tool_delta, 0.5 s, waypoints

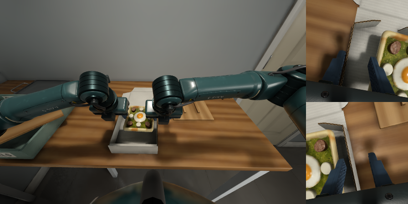R 34 335 302, 2 90 44, 100 -1 -2, 40. L -138 335 313, 0 91 42, 100 1 -2, 40. Base. Head 0 40. Camera 1330, 0 64 77, 100 0 0

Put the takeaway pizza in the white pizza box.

R491483496501500500501 L489483495500500500501 B500500500
